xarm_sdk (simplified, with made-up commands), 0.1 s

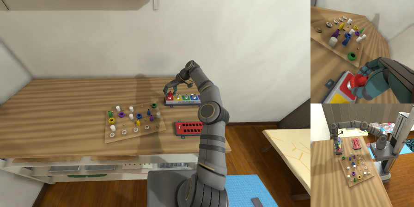R 595 43 78, 0 0 -100, 7 100 0, 26, tips 12 18 104, 21 56 105, 6 58 105. Base. Camera 21 156 584, 70 -2 -72, -3 -100 0
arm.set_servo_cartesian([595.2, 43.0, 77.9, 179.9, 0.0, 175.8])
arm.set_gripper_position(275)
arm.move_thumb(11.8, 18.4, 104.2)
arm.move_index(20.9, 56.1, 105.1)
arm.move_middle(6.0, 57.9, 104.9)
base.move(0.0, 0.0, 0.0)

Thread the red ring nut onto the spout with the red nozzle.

arm.set_servo_cartesian([594.4, 43.0, 77.7, 179.9, 0.0, 175.8])
arm.set_gripper_position(116)
arm.move_thumb(14.8, 43.3, 96.2)
arm.move_index(18.4, 42.9, 100.8)
arm.move_middle(5.5, 47.4, 100.9)
base.move(0.1, -0.1, 0.0)
